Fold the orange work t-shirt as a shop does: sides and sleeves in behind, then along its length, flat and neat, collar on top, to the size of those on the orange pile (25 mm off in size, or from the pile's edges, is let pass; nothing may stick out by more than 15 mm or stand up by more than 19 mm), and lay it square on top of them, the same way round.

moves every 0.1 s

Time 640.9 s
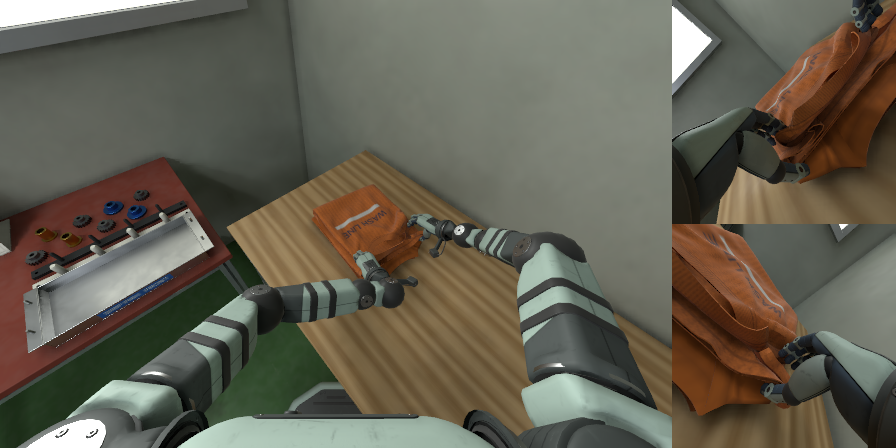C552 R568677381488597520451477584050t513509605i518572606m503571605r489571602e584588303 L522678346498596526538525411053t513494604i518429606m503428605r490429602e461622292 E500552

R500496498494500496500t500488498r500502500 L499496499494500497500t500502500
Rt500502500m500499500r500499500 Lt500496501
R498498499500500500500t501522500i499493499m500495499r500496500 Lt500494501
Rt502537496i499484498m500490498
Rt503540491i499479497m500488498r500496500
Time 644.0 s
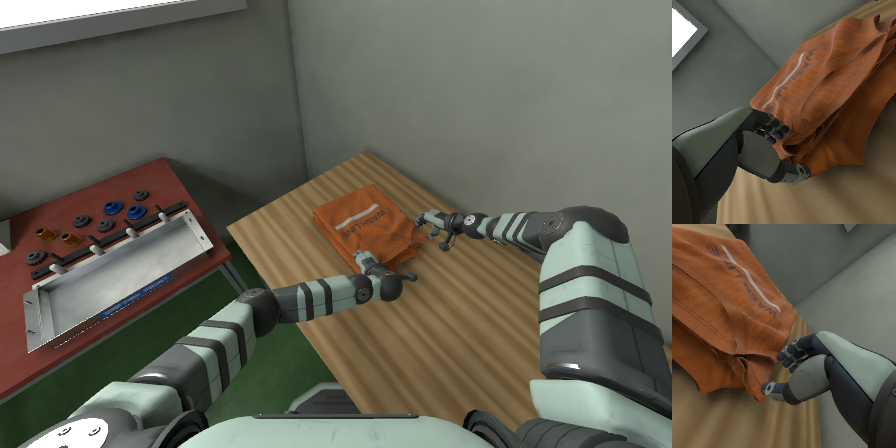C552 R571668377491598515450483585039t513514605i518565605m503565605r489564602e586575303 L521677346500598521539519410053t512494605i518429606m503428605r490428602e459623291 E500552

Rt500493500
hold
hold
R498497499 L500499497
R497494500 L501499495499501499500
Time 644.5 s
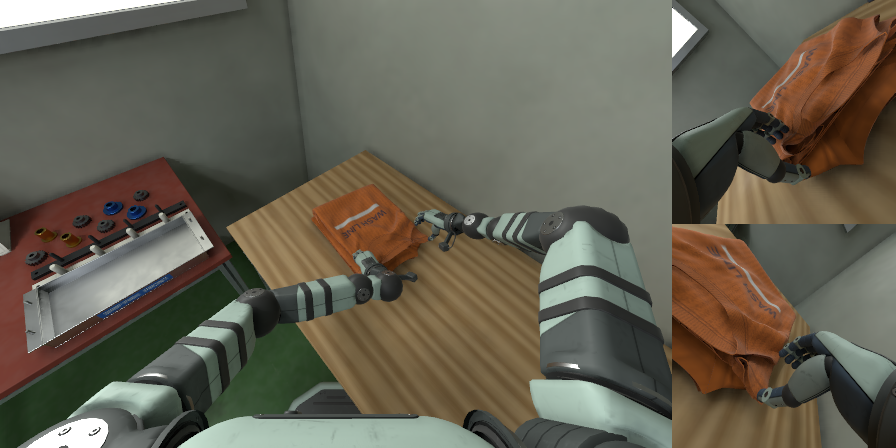C552 R571667377491598515450483585052t513507605i518571605m503572605r489572602e586574303 L522677346500598521539519410053t512494605i518428606m503428605r490428602e459623291 E500552

R497492500 L502498494498502498500
R496491499 L502498494497502498500
R495492500 L502499493498501497500
R494493502 L502499493498501497500
R493494502 L502499493498502498500
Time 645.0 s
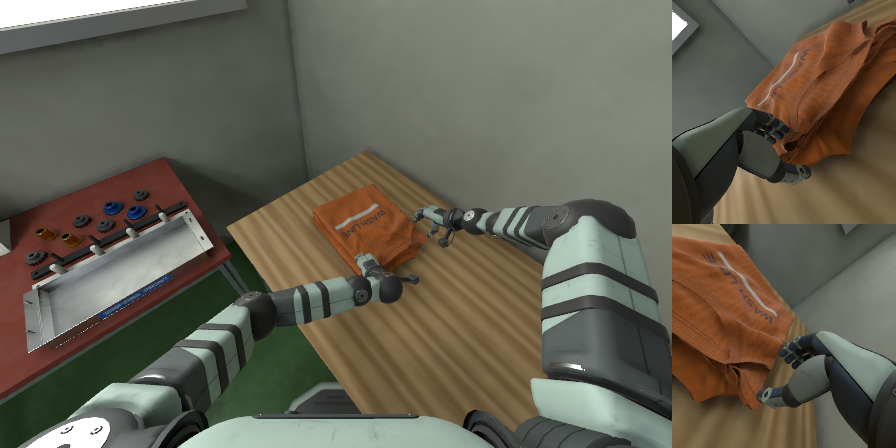C552 R569664378491598515450483585052t513507605i518571605m503572605r489572602e585571303 L523677343505598517537514408053t512494605i518428606m503428605r490428602e458625290 E500552

R493493503 L502499494498502498500
R493493503 L502499494498502498500
R493492502 L502498493498502498500
R492493502 L502498493498501498500
R492493503 L502499494498501498500
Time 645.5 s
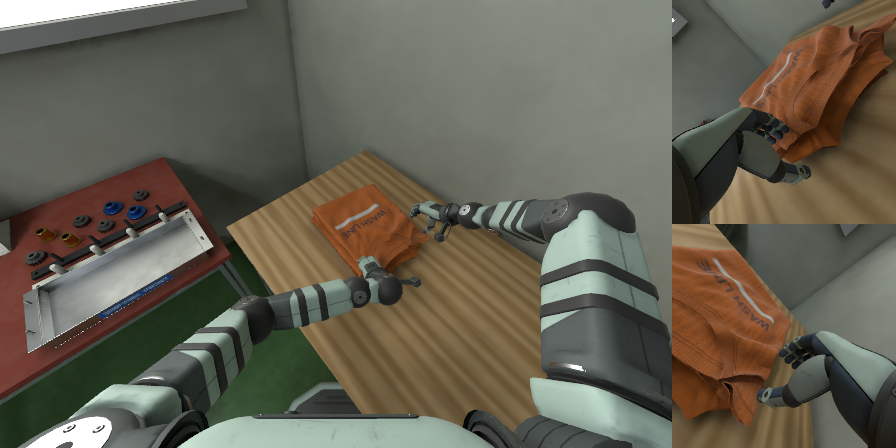C552 R566661380491598515450483585052t513507605i518571605m503572605r489572602e583569304 L525677340509599513534509407053t512494605i518428606m503428605r490428602e457626288 E500552

R495495502 L501499495
R498497500
hold
hold
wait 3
L500500499
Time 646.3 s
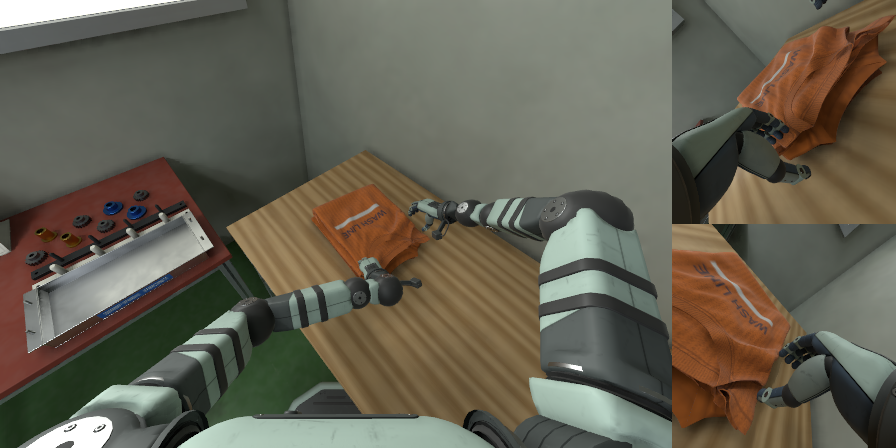C552 R564660381491598515450483585052t513507605i518571605m503572605r489572602e583568304 L526677339510599512534508406053t512494605i518428606m503428605r490428602e456627288 E500552

hold
hold
hold
R499501497501499501500t500504500i500496500m500496500r500497500
R500503496503499502500t500507500i500493500m500493500r500493500
R502505495505498503500t500510500i500490500m500490500r500490500
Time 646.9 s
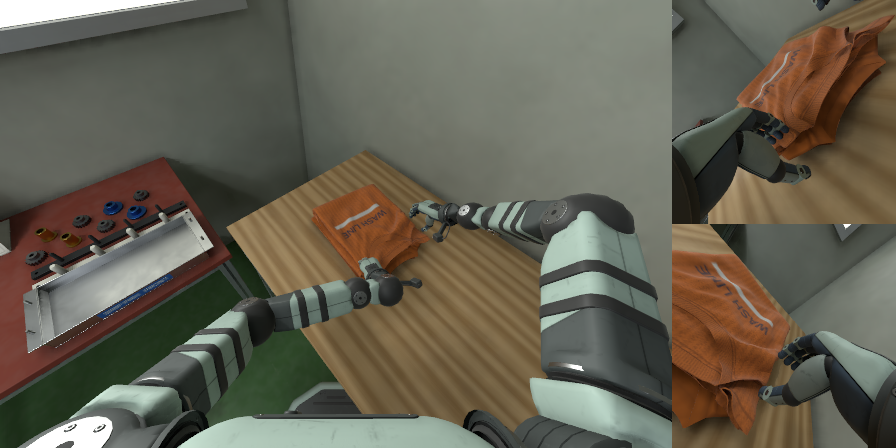C552 R565660381490598517450480584046t513510605i518568605m503568605r489569602e584569304 L526677339510599512534508406053t512494605i518428606m503428605r490428602e457627288 E500552

R502507494506497503500t500504500i500495500m500495500r500495500
R502507495506497504500t500504500i500496500m500496500r500496500
R501508496507497504500t500500499i500499500m500499500
R501508496507496504500t500510498i500494499m500496499
R500508496507496505500t500501500i500499500m500499500
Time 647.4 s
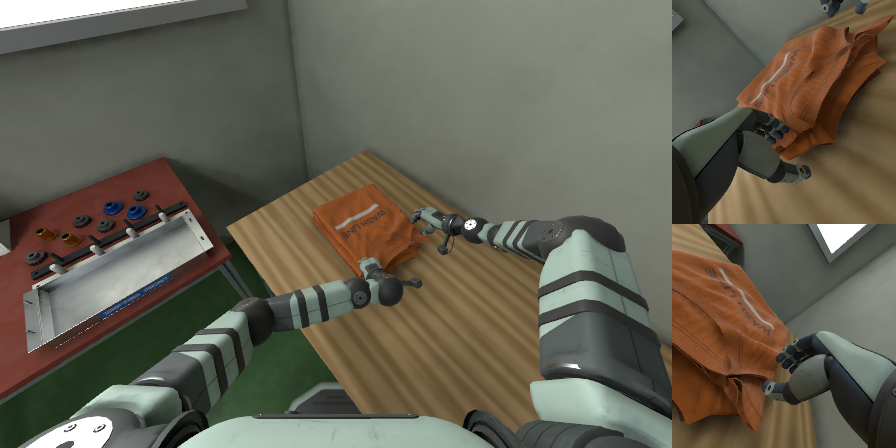C552 R566665379480594528446466577028t513520604i518559605m503560605r489562603e588579302 L526677339510599512534508406053t512494605i518428606m503428605r490428602e457627288 E500552

R500508497507497505500t500504500i500498500m500498500
R500508498507497504500t500498501i500502501m500501501
R499507499506497503500i500501500m500501500
R498507499504498503500
R496506501503499503500
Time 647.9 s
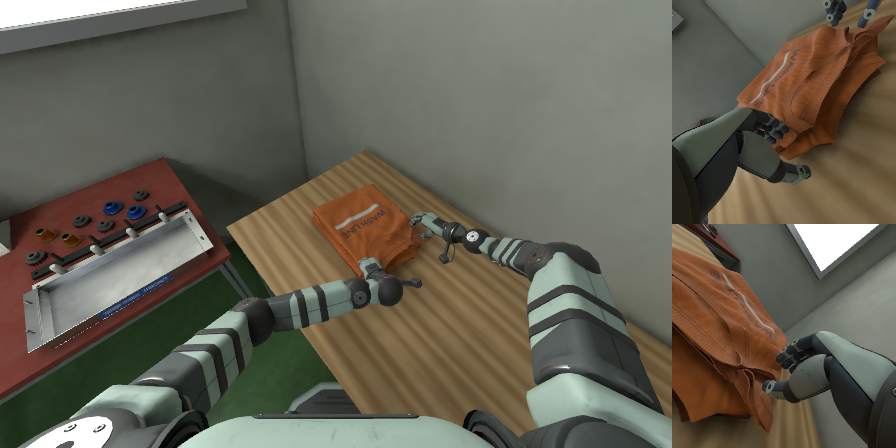C552 R566670379473589536445455571030t513518605i518560605m503561605r489562603e589592299 L526677339510599512534508406053t512494605i518428606m503428605r490428602e456627288 E500552

R495505501503499502500
R496504501503499502500
R497503500502499502500
hold
R498499499501500500500
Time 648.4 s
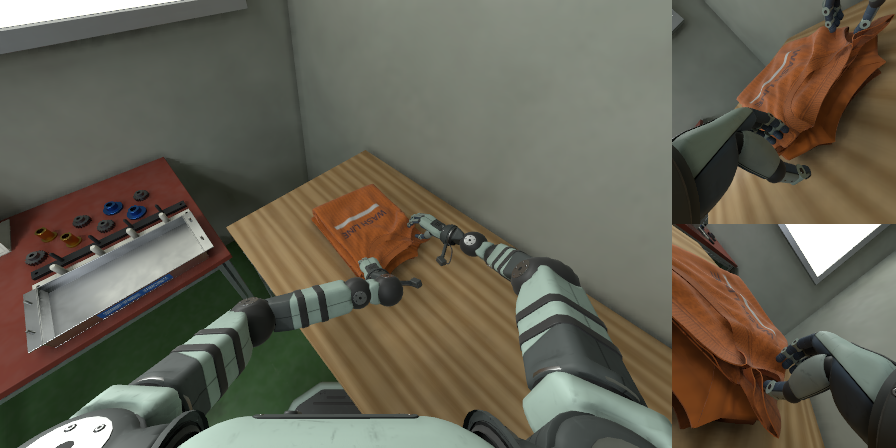C552 R564672381469587539446450568030t513518605i518560605m503561605r489562603e587601297 L526677339510599512534508406053t512494605i518428606m503428605r490428602e456627288 E500552

hold
hold
hold
R498500499
R498501500
R497501501
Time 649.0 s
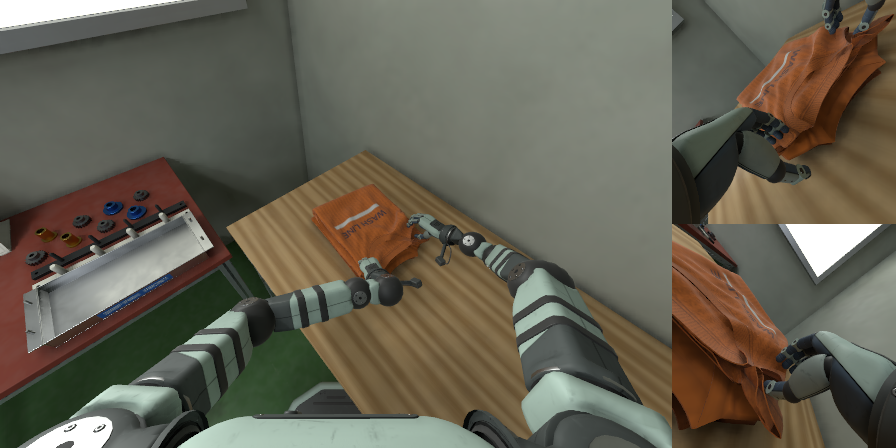C552 R564673381469587539446450568030t513518605i518560605m503561605r489562603e586603297 L526677339510599512534508406053t512494605i518428606m503428605r490428602e457627288 E500552

R496501502
R495500503
R495499503
R494498504
R493498504
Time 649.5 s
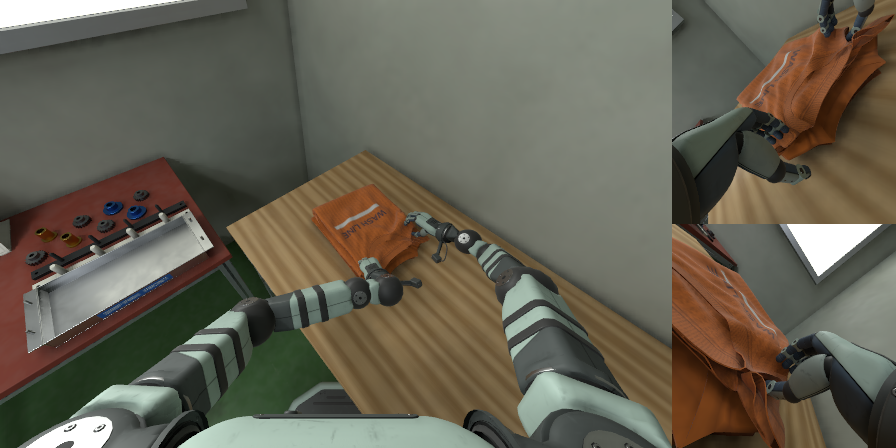C552 R562674384469587539446450568030t513518605i518560605m503561605r489562603e583608296 L526677339510599512534508406053t512494605i518428606m503428605r490428602e457627288 E500552

R493498505
R494498504
hold
R498498498
hold
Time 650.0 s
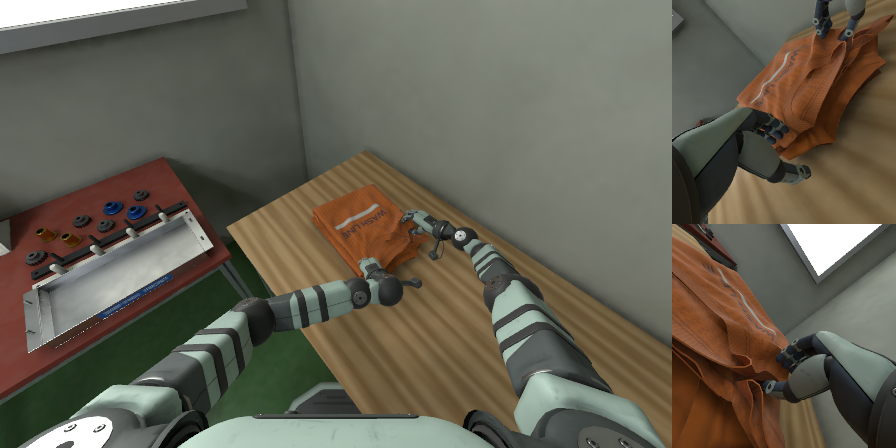C552 R560674386469587539446450568030t513518605i518560605m503561605r489562603e579612295 L526677339510599512534508406053t512494605i518428606m503428605r490428602e457627288 E500552

hold
hold
hold
R497499498497499498500t500504500i500497500m500497500r500496500
R499500497494500495500t500505500i500496500m500495500r500494500
R500500496493500494500t500505500i500496500m500495500r500494500
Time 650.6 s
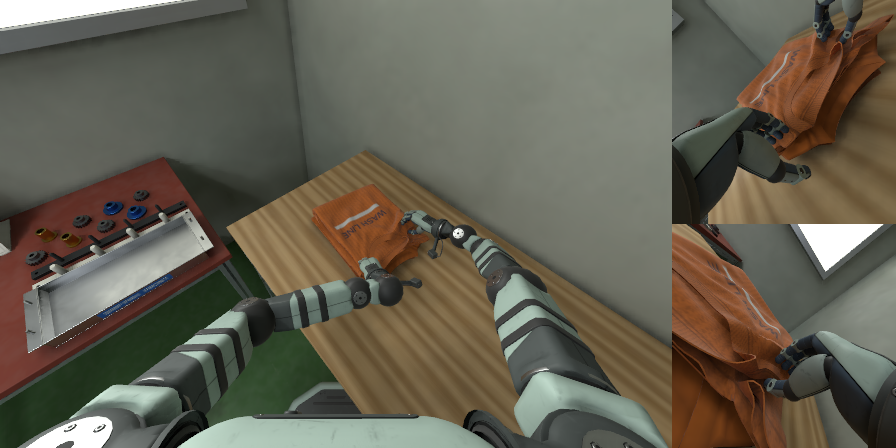C552 R561675386473590534444456570023t513522605i518557605m503557605r489557603e579609297 L526677339510599512534508406053t512494605i518428606m503428605r490428602e457627288 E500552

R502500496493500494500t500505500i500496500m500495500r500494500
Rt500504500i500496500m500495500r500494500
Rt500504500i500496500m500495500r500494500
Rt500505500i500495500m500495500r500494500
Rt500505500i500495500m500495500r500494499
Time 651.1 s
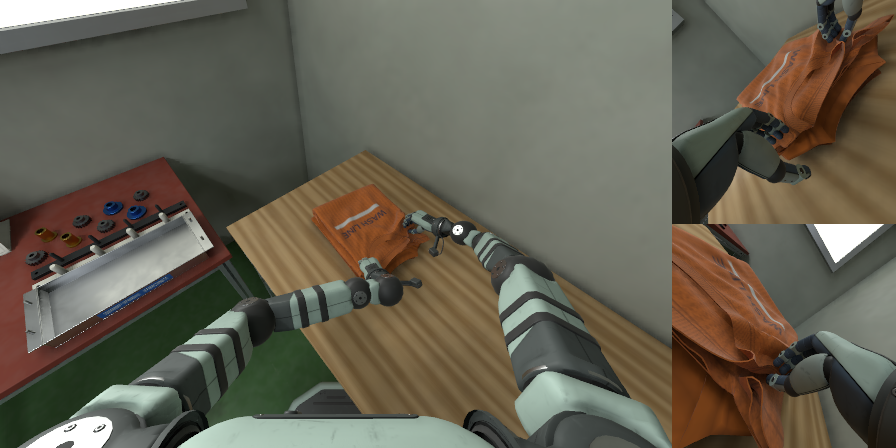C552 R561675385476593529442462572011t513528605i518552605m503551605r489549603e580604299 L526677339510599512534508406053t512494605i518428606m503428605r490428602e457627288 E500552

Rt500505500i500495500m500495500r500494499
Rt500505500i500495500m500495500r500494500
Rt500505500i500495500m500494500r500495500
Rt499506500i500495500m500494500r500495500
Rt499507499i500494499m500494499
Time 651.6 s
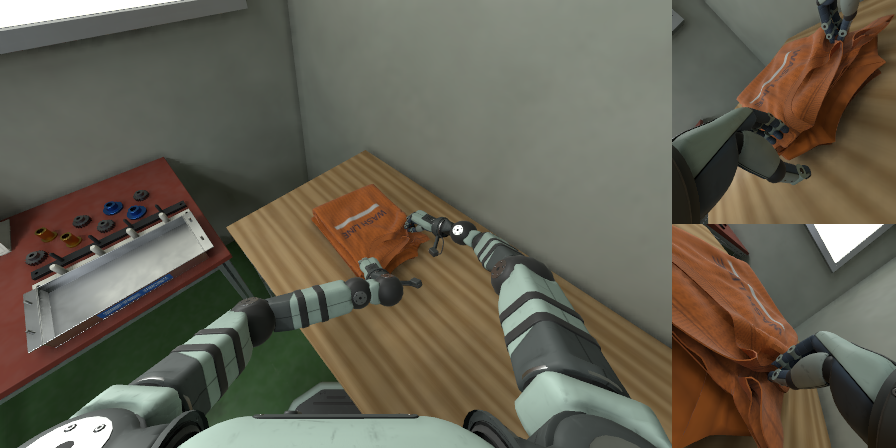C552 R561675386476593529442462572000t513533606i518545606m503543606r489540602e580604299 L526677339510599512534508406053t512494605i518428606m503428605r490428602e457627288 E500552

Rt500508499i500493498m500494499
Rt500508498i499496499m501497499
Rt501514495i499493497m501495497
Rt502521493i498489496m501492496
Rt502522492i499488495
R498498497
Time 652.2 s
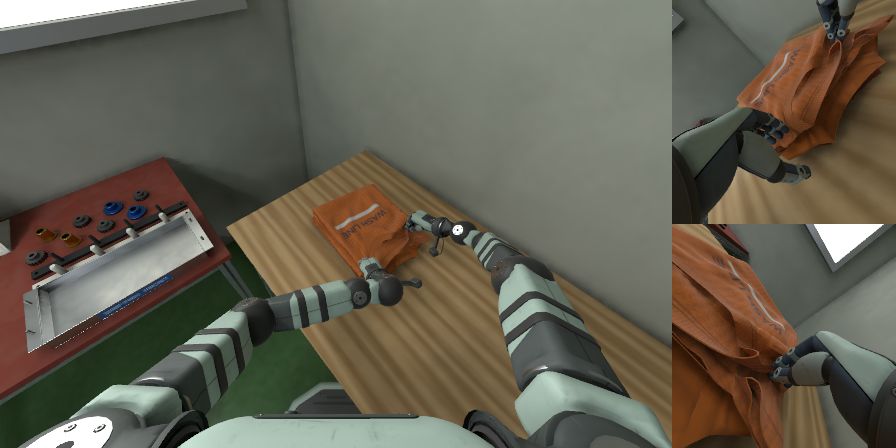C552 R561675386476593529442462572000t512534606i517544606m502541607r489538602e580604299 L526677339510599512534508406053t512494605i518428606m503428605r490428602e457627288 E500552

R498497496
hold
hold
hold
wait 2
R499496497501501501500
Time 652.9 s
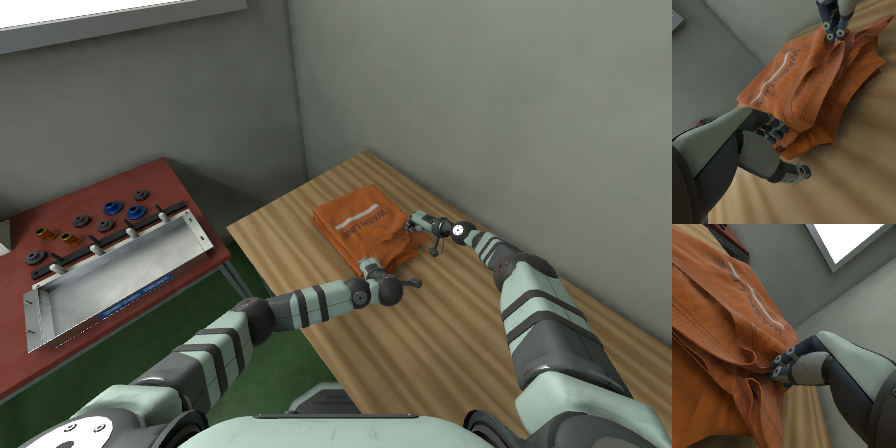C552 R561675385476593529442462572000t513534606i520544606m502540606r489538602e581602300 L526677339510599512534508406053t512494605i518428606m503428605r490428602e457627288 E500552

R500494495503501502500
R502492493504500503500
R504491492505499504500
R505493491506500504500
R506494490506500504500
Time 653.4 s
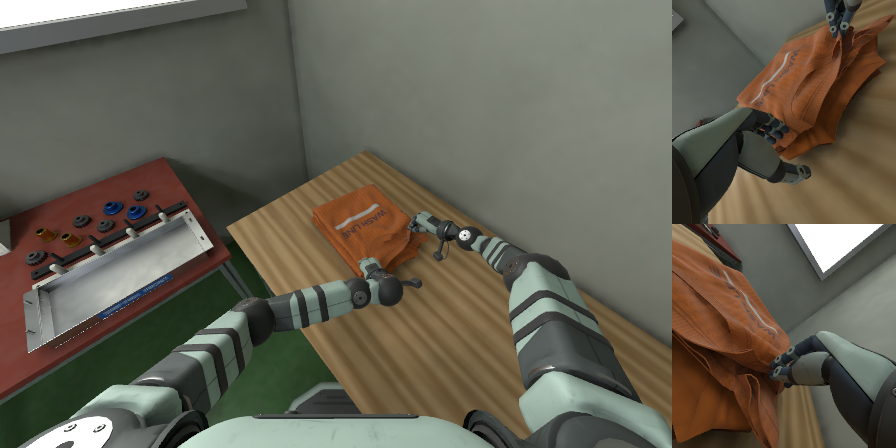C552 R563672383471588537445453569000t513534606i520544606m502540606r489538602e585600299 L526677339510599512534508406053t512494605i518428606m503428605r490428602e457627288 E500552

R505495490505500504500
R505497490505500504500
R502498492
R500498496501500501500
hold
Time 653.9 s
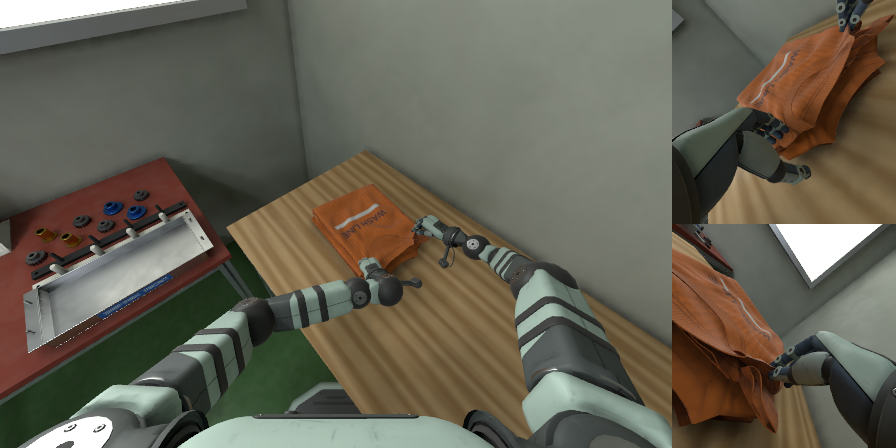C552 R565671380466584542448446566000t513534606i520544606m502540606r489538602e587603296 L526677339510599512534508406053t512494605i518428606m503428605r490428602e456627288 E500552

hold
hold
hold
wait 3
R500497496501500500500e504501498
R502495493502500501500e507500496
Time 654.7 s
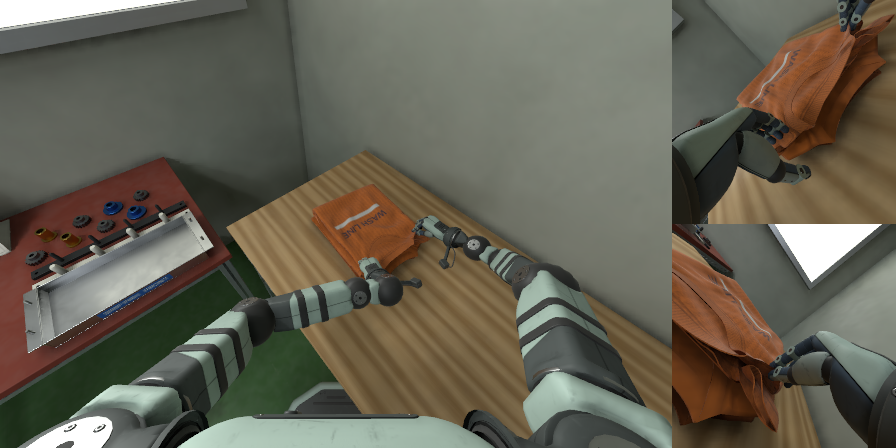C552 R566671379466584543448445565000t513534606i520544606m502540606r489538602e588603295 L526677339510599512534508406053t512494605i518428606m503428605r490428602e457627288 E500552

R505494491502500502500e507500495
R505496490502500502500
R506498490502500501500
R506499490502500501500
R506500489502500501500
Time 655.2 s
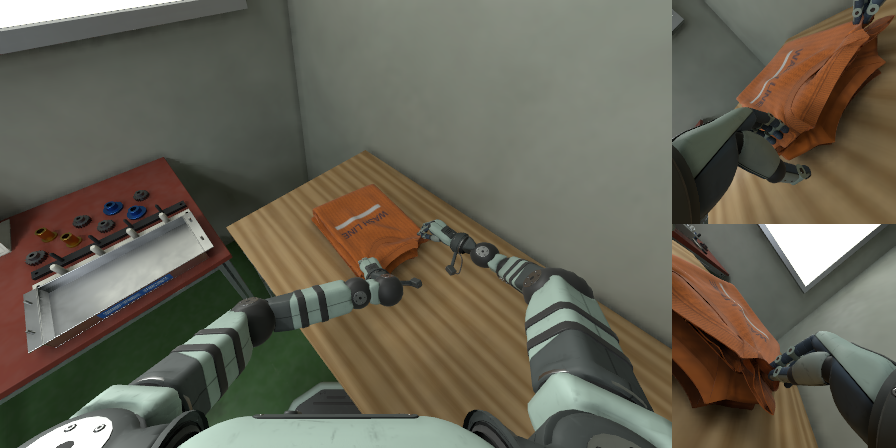C552 R570670375463581546450441563000t513534606i520543606m502540606r489538602e592603293 L526677339510599512534508406053t512494605i518428606m503428605r490428602e457627288 E500552

R506501490502500501500
R503501493
R500499496
hold
hold
hold
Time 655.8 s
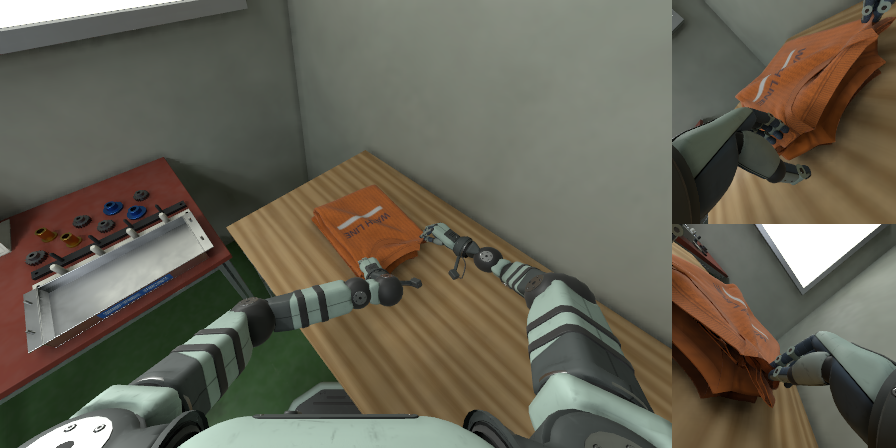C552 R571671373463580547450440562000t513534606i520543606m502540606r489538602e593604292 L526677339510599512534508406053t512494605i518428606m503428605r490428602e456627288 E500552

hold
hold
R499499499
hold
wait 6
L499496499502501500500t500499500i500501500m500503500r500503500
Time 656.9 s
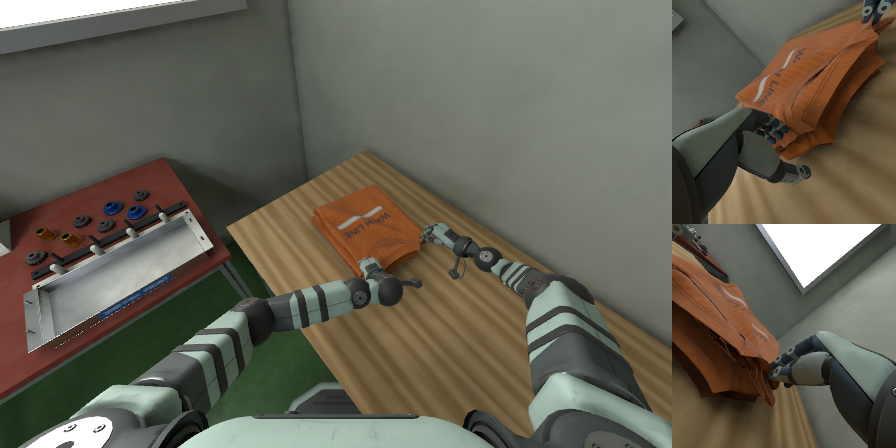C552 R571671373463580547450440562000t513534606i520543606m502540606r489538602e592605291 L526677339510599512534508406053t512494605i518428606m503428605r490428602e457627288 E500552

L499493498504502501500t500495500i500505500m500506500r500507500
L499491498507503502500t500492500i500508500m500509500r500509500
L500490498508503502500t500490500i500509500m500505500r500505500
L501494497508504502500t500497500i500504500m500505500r500505500
L503498496509505502500t500497500i500504500m500504500
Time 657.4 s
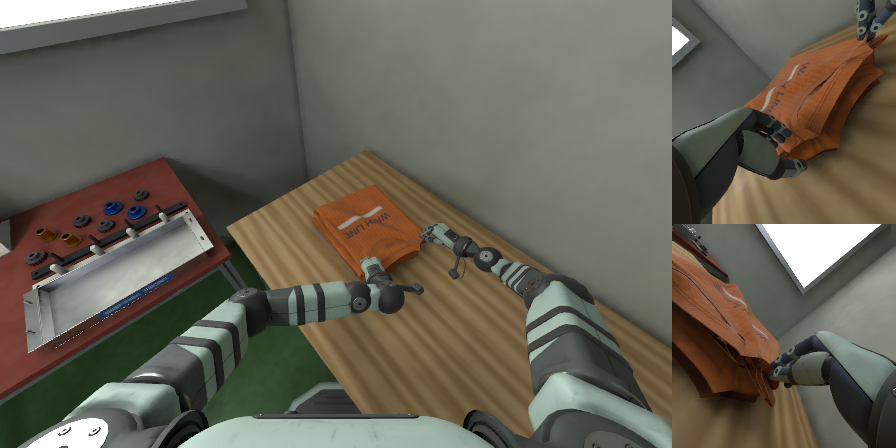C552 R571671373463580547450440562000t513534606i520543606m502540606r489538602e592605291 L527673339508597523528520406035t512485605i518437606m503436605r490436602e455623292 E500552

L507501496508505502500t500497499i500504499m500502499r500505500
L512502495508505502500t501486497i500509498m500503499r500501500
L515503495508506502500t500498500i500500499m500501500
L515503495507506501500i500497501
L512504497507505501500i500496501
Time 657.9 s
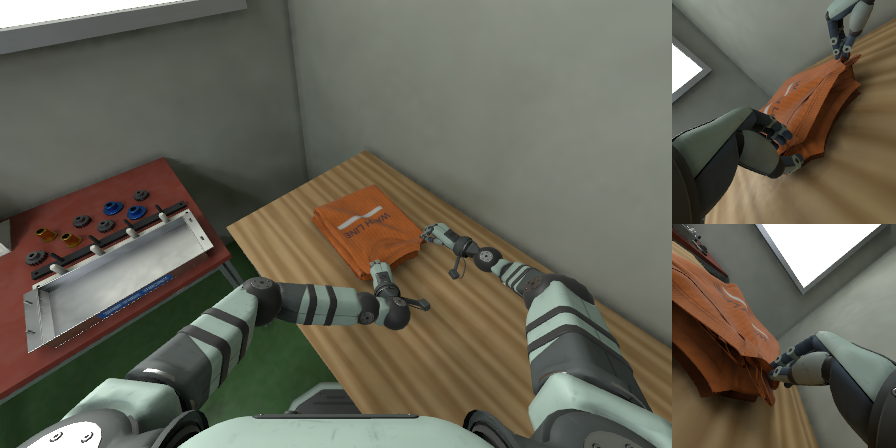C552 R571671373463580547450440563000t513534606i520543606m502540606r489538602e592605291 L533675337507593536517535408027t513480604i518441605m503440605r490439602e461617295 E500552

L508504499507504501500
L505504502506504501500
L502504504504503501500
L500502504503502500500
L498502504503501500500
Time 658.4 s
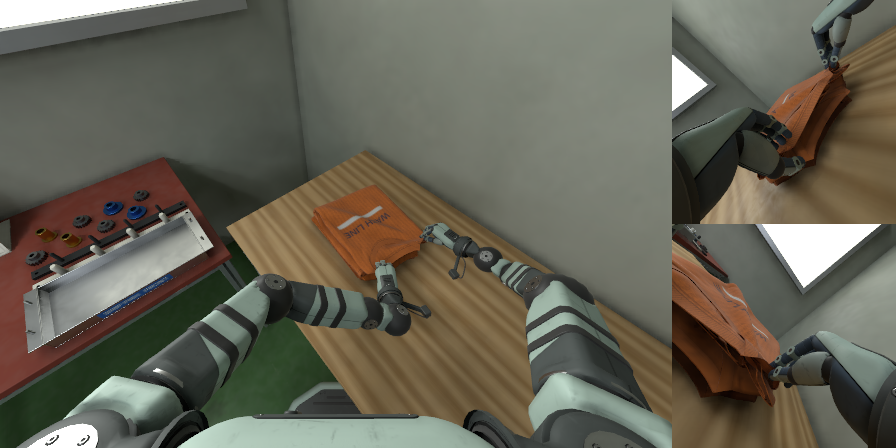C552 R571671373463580547450440563000t513534606i520543606m502540606r489538602e592605291 L536677339508589544511543411029t512481605i518440605m503440605r490439602e466615295 E500552

hold
hold
hold
hold
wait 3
L496499501503500500500
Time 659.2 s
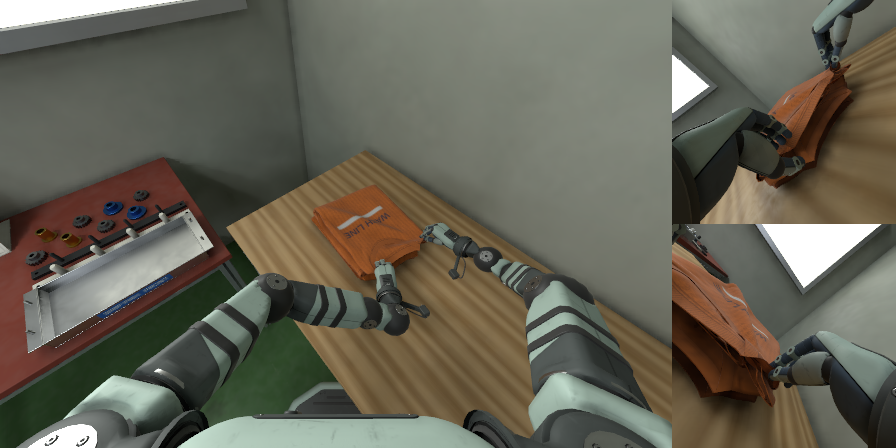C552 R571671373463580547450440562000t513534606i520543606m502540606r489538602e592605291 L536677340508588547511546412029t512481605i518440605m503440605r490439602e466615295 E500552

L493499503505500500500
L492498503506500501500
L493499503505500501500
L494499504503500500500
L494499505
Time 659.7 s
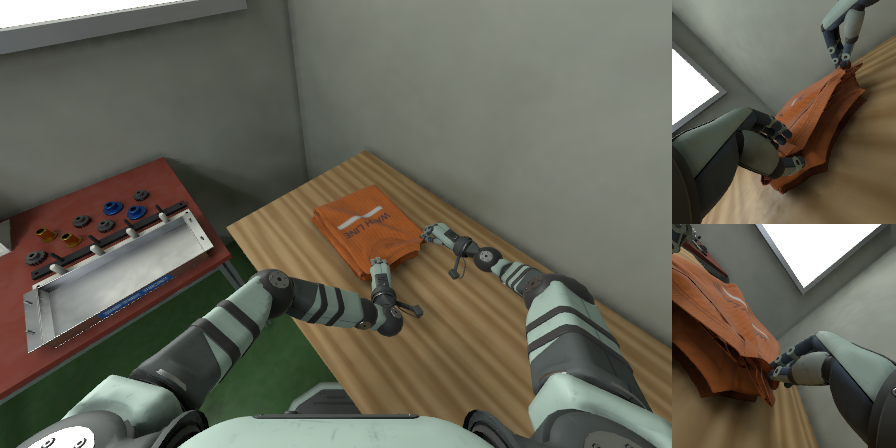C552 R571671373463580547450440562000t513534606i520543606m502540606r489538602e592605291 L532677343507584554510553416029t512481605i518440605m503440605r490439602e467613297 E500552

L494499505
L494499505
L496496505
L497493505
L497493505498500500500
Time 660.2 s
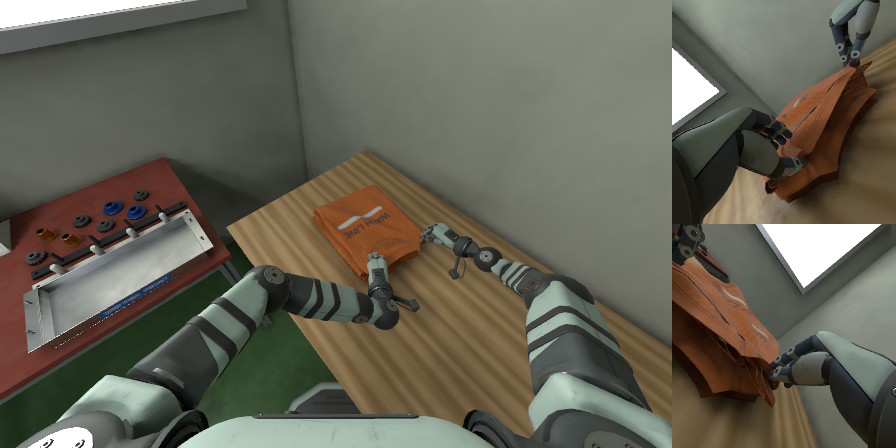C552 R571671373463580547450440562000t513534606i520543606m502540606r489538602e592605291 L530675346507584553510553416029t512481605i518440605m503440605r490439602e464611298 E500552

L497494506495500500500
hold
hold
L499499499
hold
L499499499499500499500t500497500i500502500m500502500r500501500
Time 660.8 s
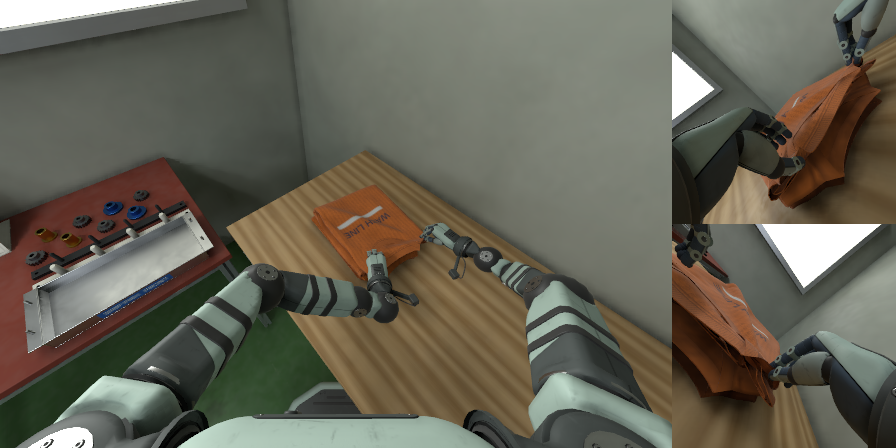C552 R571671373463580547450440562000t513534606i520543606m502540606r489538602e592605291 L530674348508587550510549413029t512481605i518440605m503440605r490439602e462611299 E500552

L499502497493500499500t500494500i500505500m500505500r500505500
L500504495487501499500i500505500m500505500
L499504496487500498500t500495500i500505500m500505500r500505500
L499502497491500498500t500496500i500505500m500505500r500505500
L499500498495500499500t500495500i500505500m500505500r500505500
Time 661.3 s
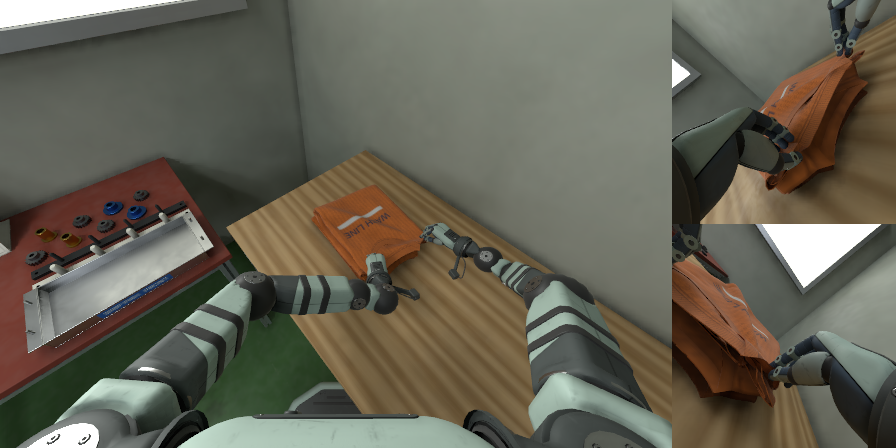C552 R571671373463580547450440562000t513534606i520543606m502540606r489538602e593605291 L530676346510594533511532406014t513474605i518447606m503448605r490446602e458616297 E500552

Lt500495500i500506500m500505500r500505500
Lt500495500i500506500m500505500r500505500
Lt500495500i500506500m500505500r500505500
Lt500495500i500506500m500505500r500505500
Lt500495500i500506499m500505500r500505500
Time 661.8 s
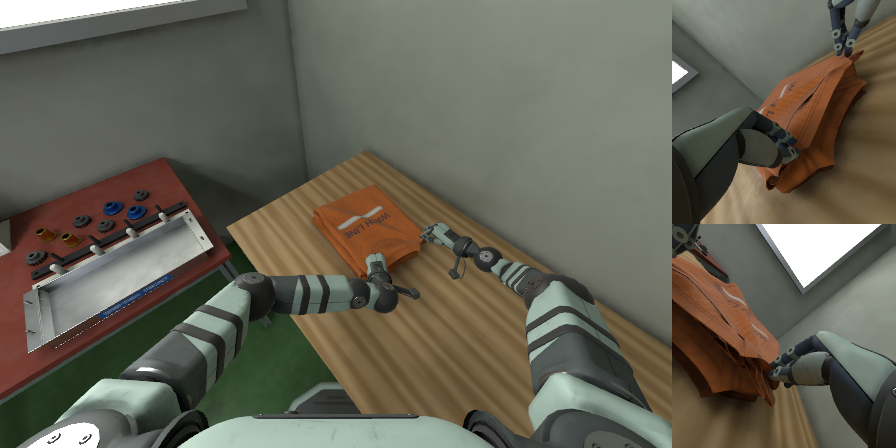C552 R571671373463580547450440562000t513534606i520543606m502540606r489538602e592605291 L530676346510594532511531406001t513468605i518455606m503455606r490454602e457616297 E500552

Lt500493500i500507498m500506500r500505500
Li500507498m500506499r500505500
Lt500492498i499504499m500503499r500506500
Lt501484495i499509497m500506497
Lt501478493i498512495m501508496
